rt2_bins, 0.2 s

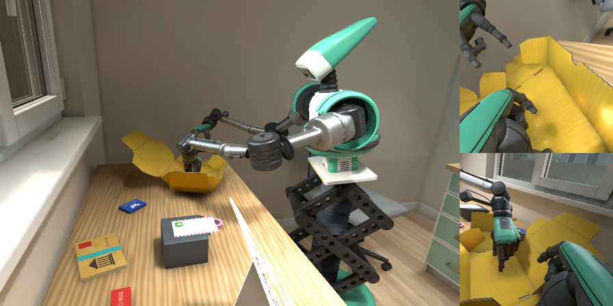R 570 -152 108, -8 54 -84, 69 64 34, 57, tips 15 -2 125, 15 96 126, 6 44 74, -10 40 66, -22 39 59. L 565 26 17, 0 0 -100, 1 100 0, 40, tips 15 -10 124, 15 -86 125, 6 -44 73, -10 -41 64, -22 -39 59. Base. Camera 407 1104 495, 2 -95 -31, -100 -3 5

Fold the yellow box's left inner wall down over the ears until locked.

0 132 140 125 145 137 151 103 128 128 128 128 128 128 128 128 128 128 128 128 128 128 128 128 128 128 128 128 128 126 128 128 128 128 128 128 128 128 128 128 128 128 128 128 128 128 128 128
